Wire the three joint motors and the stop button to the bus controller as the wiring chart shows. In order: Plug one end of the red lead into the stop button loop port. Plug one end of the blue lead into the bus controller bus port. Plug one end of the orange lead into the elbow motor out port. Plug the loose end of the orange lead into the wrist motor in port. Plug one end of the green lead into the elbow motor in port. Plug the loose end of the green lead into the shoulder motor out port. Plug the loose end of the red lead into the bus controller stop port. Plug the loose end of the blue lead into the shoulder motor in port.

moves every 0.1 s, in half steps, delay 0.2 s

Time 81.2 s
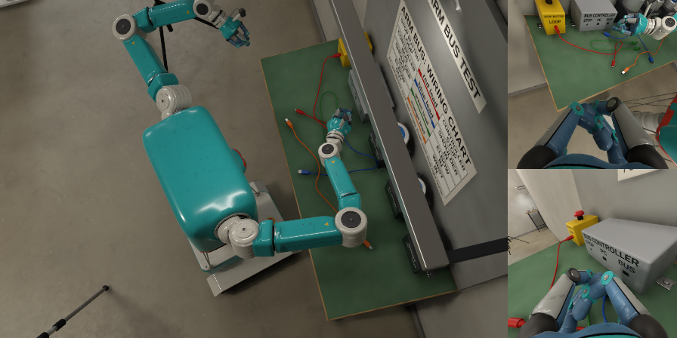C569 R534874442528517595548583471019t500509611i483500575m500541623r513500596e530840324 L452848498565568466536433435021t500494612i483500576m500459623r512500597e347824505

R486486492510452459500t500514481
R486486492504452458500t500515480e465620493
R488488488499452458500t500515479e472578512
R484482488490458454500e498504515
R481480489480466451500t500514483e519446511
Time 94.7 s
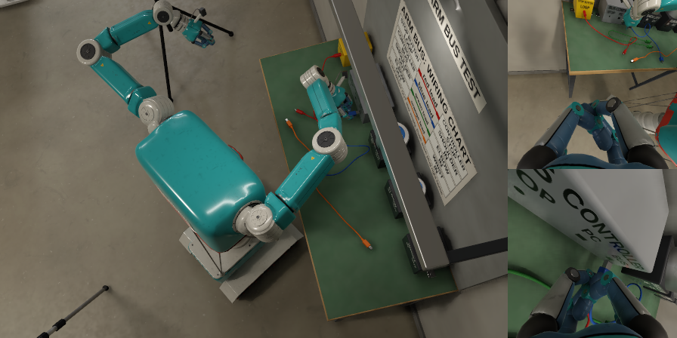C569 R541886446562575478499472404010t500508612i483500575m500531623r513500596e518832387 L420848503572568484551433447021t500494612i483500576m500459623r512500597e316825482

hold
R498496499t500515482
hold
R498496499501498498500t500515481
R497496501505496496500t500515480
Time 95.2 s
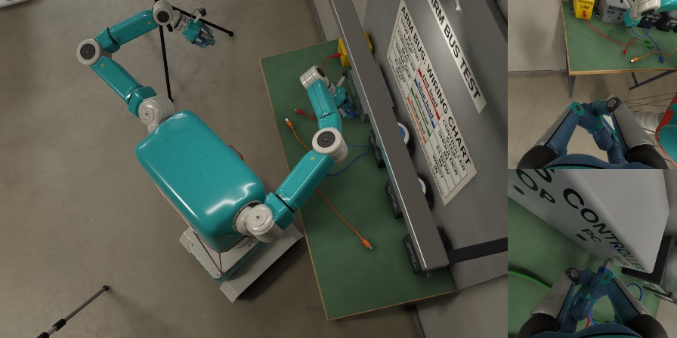C569 R541886446562575478499472404010t500508612i483500575m500531623r512500597e518832387 L420848503572568484551433447021t500494612i483500576m500459623r512500597e316825482

R497496501505496496500t500515479
hold
R509498501t500515481
R521498503
R520498502
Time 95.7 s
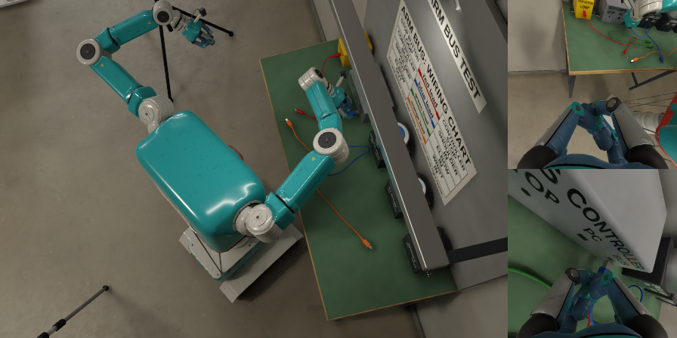C569 R540886446564574481501474403010t500508611i483500575m500531623r513500597e519831386 L420848503572568484551433447021t500494612i483500576m500459623r512500597e316825482

R511498502t500515480
hold
Rt500514482
hold
Rt500515481
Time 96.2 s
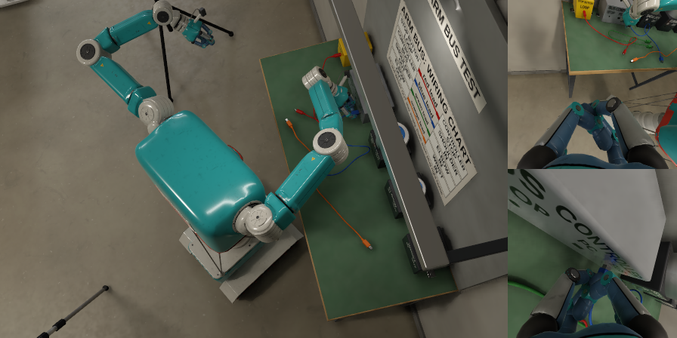C569 R543886447564574480500474403010t500508611i483500575m500531623r513500596e519832386 L419848502572568484551433446021t500494612i483500576m500459623r512500597e316825482

Rt500515480
Rm500493497
Rt500514482m500507499
Rm500509499
Rt500514481m500511500
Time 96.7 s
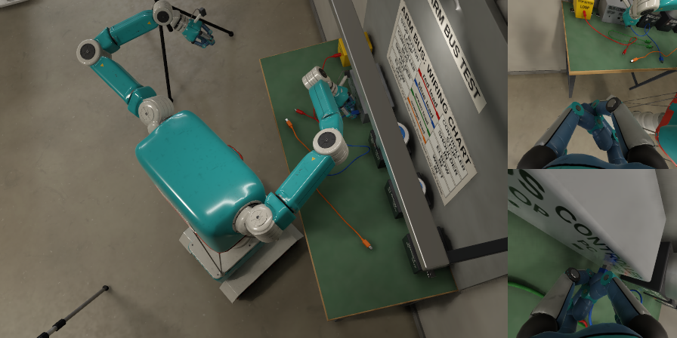C569 R544886447564574481500474403011t500508611i483500575m500533623r513500596e519832386 L419848503572568484551433446021t500494612i483500576m500459623r512500597e316825482

Rt500515480m500510500
Rm500504500
Rt500514482m500500501
Rm500498500
Rm500498500
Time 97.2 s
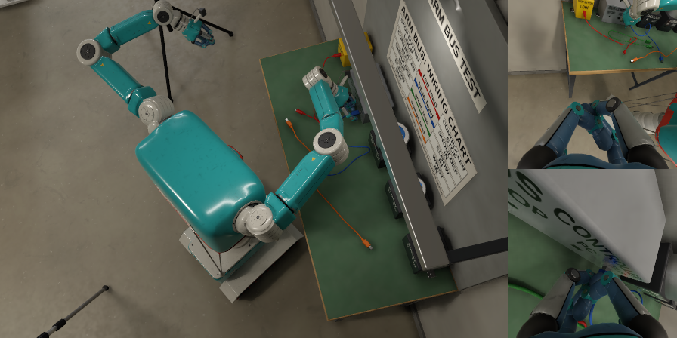C569 R544886447564574481500474403022t500509611i483500575m500544622r513500596e519832386 L420848503572568483551433446021t500494612i483500576m500459623r512500597e316825482

Rt500514480m500498500
hold
Rt500514482
hold
hold
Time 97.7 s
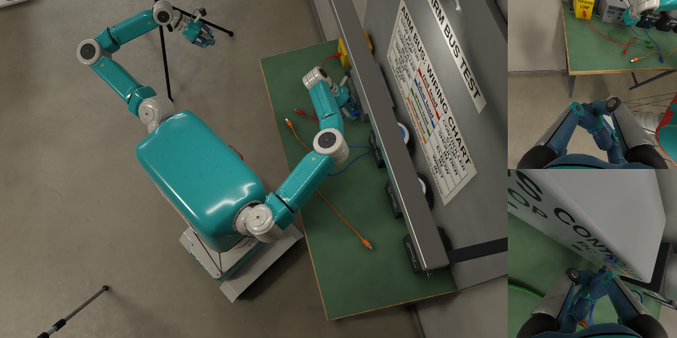C569 R544886447564574481500474403019t500508611i483500575m500541623r513500596e519832386 L420848503572568483551433446021t500494612i483500576m500459623r512500597e316825482

R496496500498502499500t500514480
R490498501496504500500
R483498502490506501500t500514482
R478498499489508503500
R483502493490510501500
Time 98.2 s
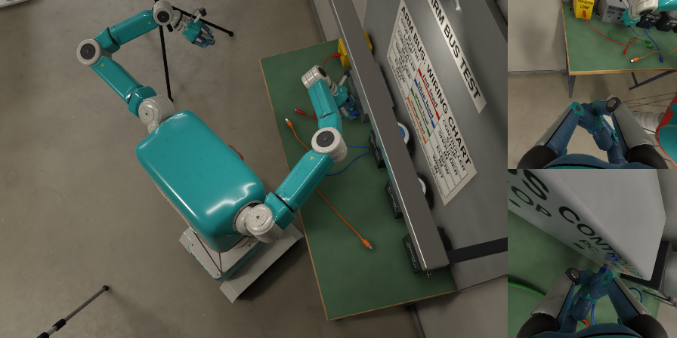C569 R542887447564573476498471404019t500508611i483500575m500541623r513500596e516833389 L420848503572568483551433446021t500494612i483500576m500459623r512500597e316825482

R490506485490508501500t500514480
R496506486493504500500
Rt500514482
R499498497500502500500
hold
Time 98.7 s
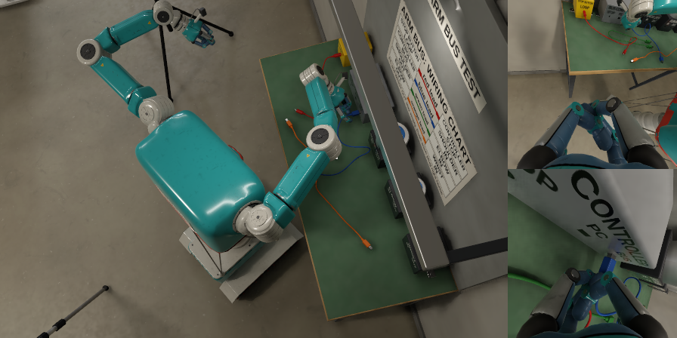C569 R540888445561572468493464407019t500509611i483500575m500541623r513500596e514834391 L420848503572568483551433446021t500494612i483500576m500459623r512500597e316825482

Rt500514480m500497500
Rm500491501
Rt500514482
Rm500491501
Rm500490500
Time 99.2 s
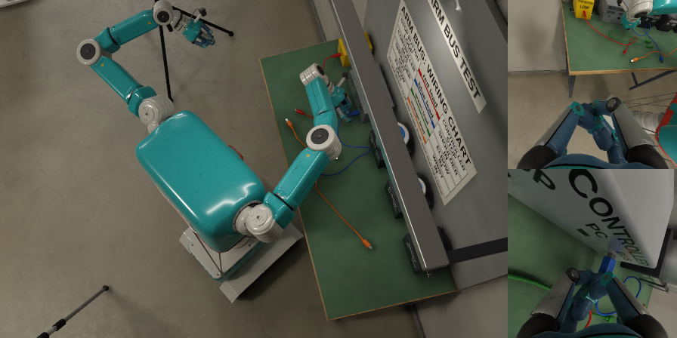C569 R540888444561572467492464407014t500509611i483500575m500536623r513500596e513834391 L420848503572568483551433446021t500494612i483500576m500459623r512500597e316825482

Rm500490499
Rm500493499
Rt500514482
Rt500514483
Rt500514482
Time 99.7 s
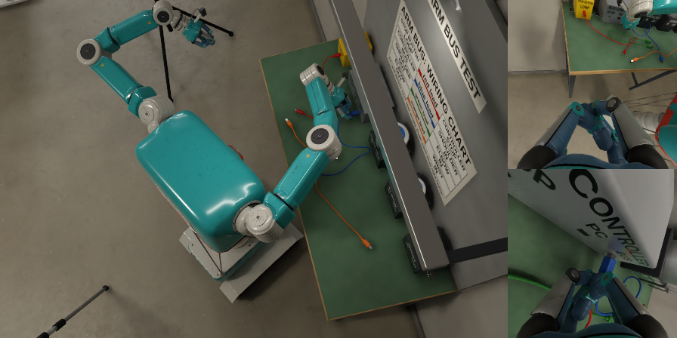C569 R540888444561572467492464407002t500509611i483500575m500524623r513500596e513834391 L420848503572568483551433446021t500494612i483500576m500459623r512500597e316825482

hold
hold
R503496499t500513485
R507498500502498501500t500513486m500499500
R509498501m500498500
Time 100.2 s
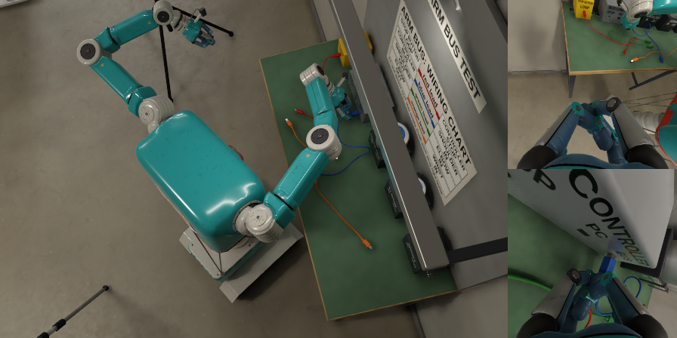C569 R540888444561572467493464407001t500509610i483500575m500524623r513500596e513834391 L420848503572568483551433446021t500494612i483500576m500459623r512500597e316825482

R509498501
R511496502m500496499
R513496501m500495499
R515496502m500494498
R518496501t500513484m500493498
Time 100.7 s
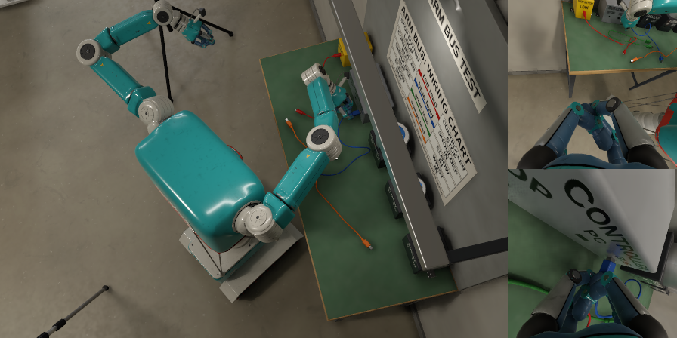C569 R541888445560573468493465407002t500509611i483500575m500524624r513500596e514835391 L419848502572568483551433446021t500494612i483500576m500459623r512500597e316825482

R518496501
R516496500m500493497
R516496500t500512486m500492497
Rm500491497
Rm500490497
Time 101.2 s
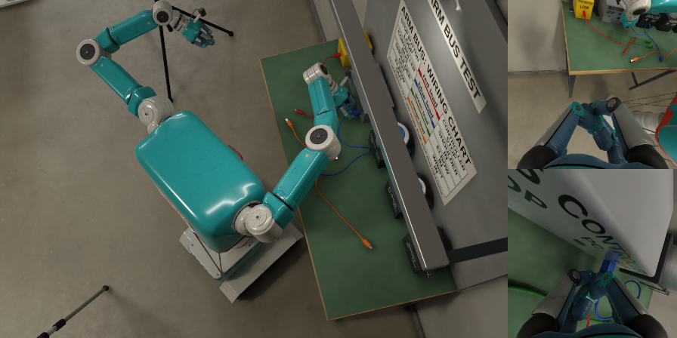C569 R542888445560573468493464407001t500509611i483500575m500524623r513500596e513835391 L419848502572568484551433446021t500494612i483500576m500459623r512500597e316825482

hold
Rm500504499
Rm500509500
Rt500512485
Rt500512485m500510501
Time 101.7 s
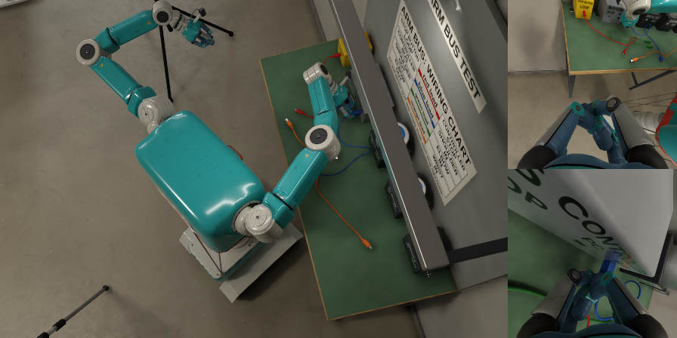C569 R542888445560573468493465407004t500510610i483500575m500527622r513500596e513835391 L419848502572568483551433446021t500494612i483500576m500459623r512500597e316825482

Rt500513484m500511500
Rt500513483m500510500
Rt500513482m500506500
Rt500514481m500502500
Rt500514480
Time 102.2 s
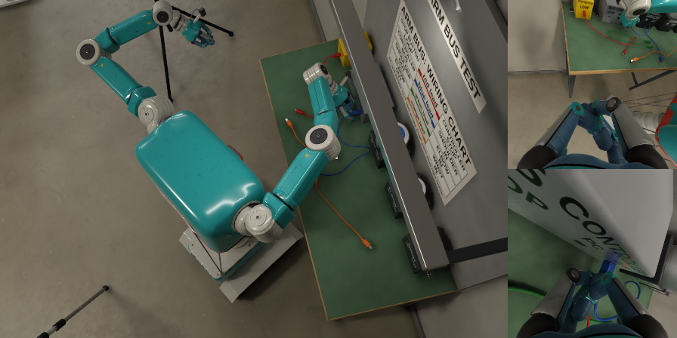C569 R542888445561573468494464407019t500509610i483500574m500541623r513500595e513835391 L419848502572568484551433446021t500494612i483500576m500459623r512500597e316825482

hold
Rt500513483
hold
hold
R501488498t500514481
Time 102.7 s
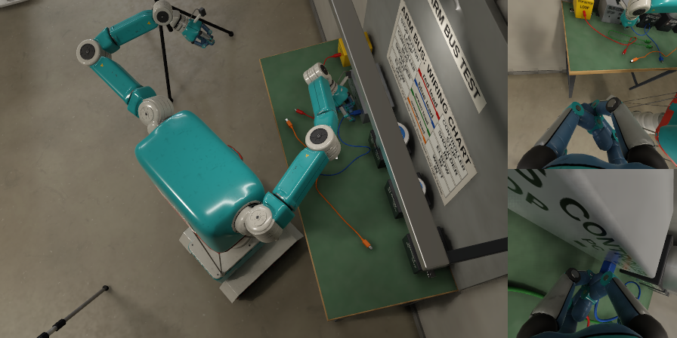C569 R542888445561573468494465407019t500509610i483500574m500541623r513500595e513835391 L419848502572568483551433446021t500494612i483500576m500459623r512500597e316825482

R487478499
R472464500500496500500t500514483
R462452501501490503500e501456494
R457446507502472508500t500514482e509442484
R452448511503454511500t500514481
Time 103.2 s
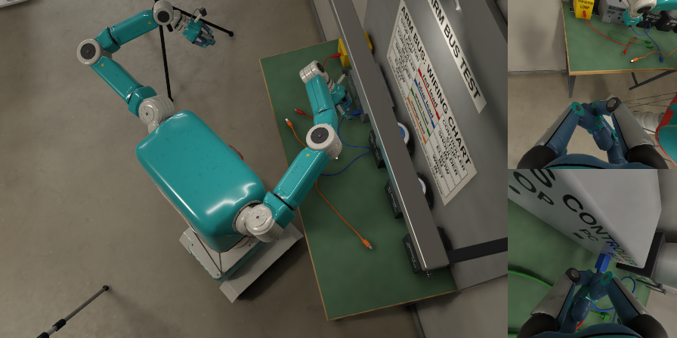C569 R538882446562573471497465406019t500509611i483500574m500541623r512500596e513829390 L420848503572568483551433446021t500494612i483500576m500459623r512500597e316825482

R444452509503442511500t500514480
R439456506502436508500
R433460500501434505500t500514483
R429462495502434504500
R430468489502440501500t500514482
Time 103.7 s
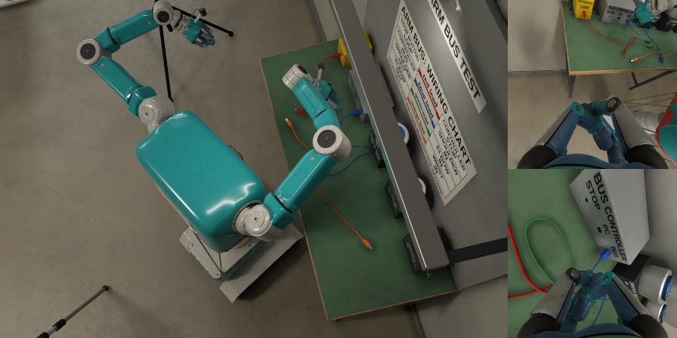C569 R523870449562578506547469418019t500509611i483500574m500541623r513500596e520816381 L420848503572568483551433446021t500494612i483500576m500459623r512500597e316825482

R434474487503448499500t500514481
R452482491503466499500t500514480
R471488497500484500500
R487494502t500514483
hold
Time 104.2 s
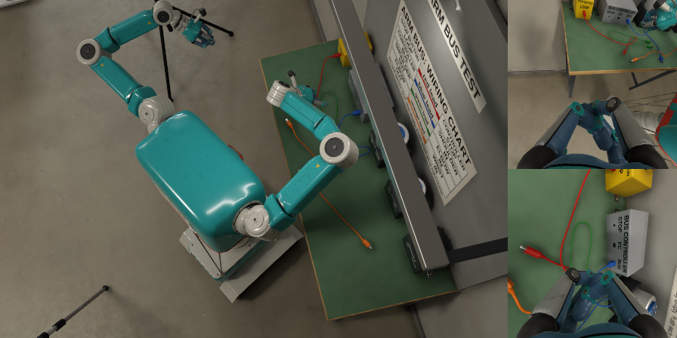C569 R508864447555578531575470442019t500509610i483500574m500541623r513500596e523810374 L420848502572568483551433446021t500494612i483500576m500459623r512500597e316825482

Rt500514482
Rt500514481
Rt500514480 B500500499
B500500493
Rt500514483 B500500480
R499498497 B500500464
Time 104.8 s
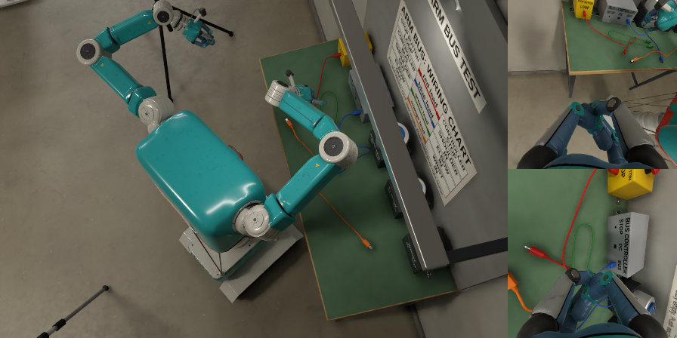C569 R508864447555578530575470442019t500509610i483500574m500541623r513500596e523810374 L420848503572568483551433446021t500494612i483500576m500459623r512500597e317825483

R500496496t500514482 L501498498 B500499451
Rt500514481 L503498499 B500498441
R503498499t500514480 L503498499 B500497433
B500495429
R499498497t500514483 B500493427
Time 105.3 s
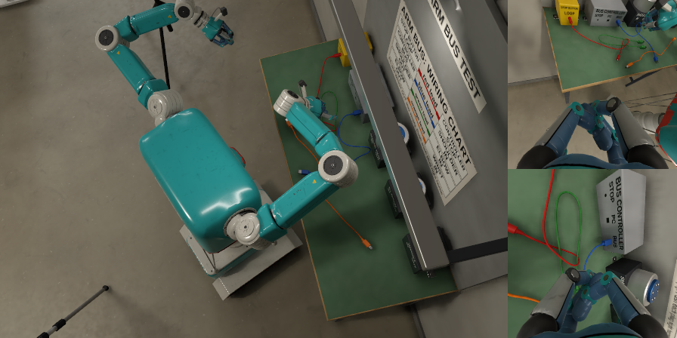C569 R520864429559578520563470429019t500509610i483500574m500541623r513500596e521810355 L443848500567568470540433438021t500494612i483500576m500459623r512500597e338824499

B500491429
Rt500514482 B500489433
Rt500514481 L500498500 B500487443
Rt500514480 B499484454
B498482467
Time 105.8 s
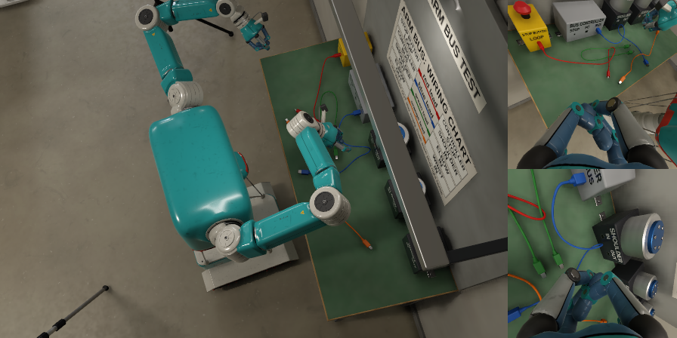C569 R531864401563578504543470415019t500508611i483500574m500541623r513500596e513810329 L475848489557568454523433430021t500494612i483500576m500459623r512500597e373824516

Rt500514483 B498481478
R497496501 L496496500
R499496502t500514482 L496496500
R496496502t500514481
Rt500514480 L497498501
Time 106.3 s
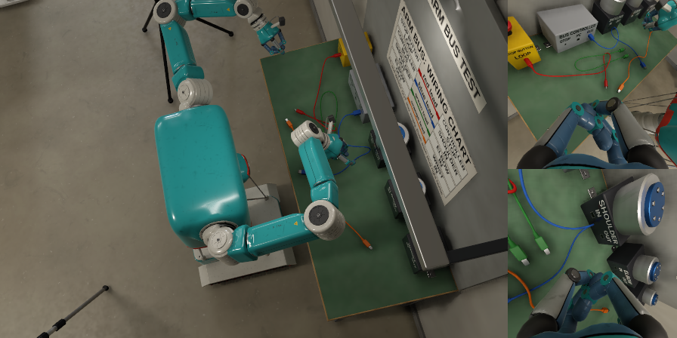C569 R532864394563578500538470412019t500508612i483500574m500541623r513500596e510810323 L482848485554568451519433428021t500494612i483500576m500459623r512500597e382824519

hold
Rt500514483
hold
Rt500514482
Rt500514481
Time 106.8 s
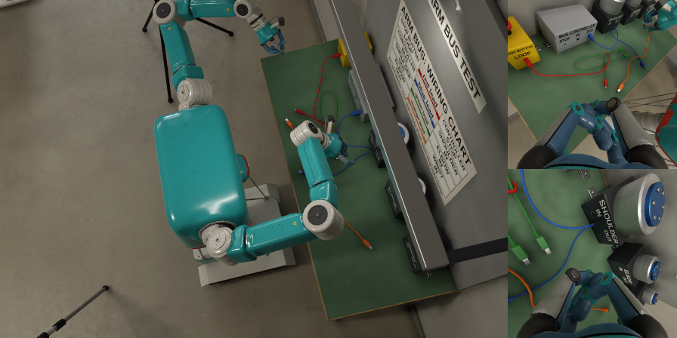C569 R532864394563578500537470412019t500509611i483500574m500541623r513500596e509810323 L482848485554568450518433428021t500494612i483500576m500459623r512500597e382825519

Rt500514480
R497498501500498500500 B500500500
R488498505500492500500t500514483
R476500509502482501500
R458504520503464502500t500514482
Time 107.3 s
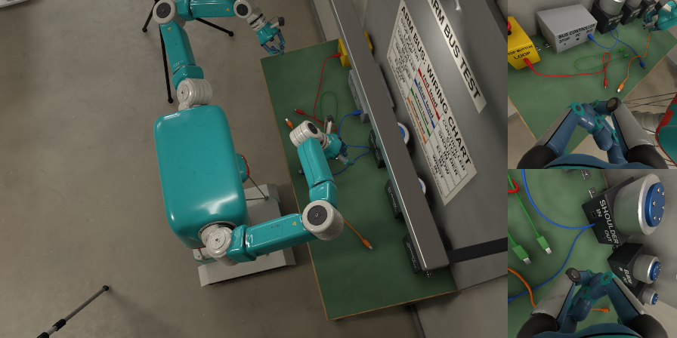C569 R531864394563578501539470413019t500509611i483500574m500541623r513500596e509810323 L482848485554568450518433428021t500494612i483500576m500459623r512500597e382825519

R443506527502450504500t500514481
R430510533502440504500t500514480
R425514537504436505500
R424516539504434505500t500514483
R425516542504434505500
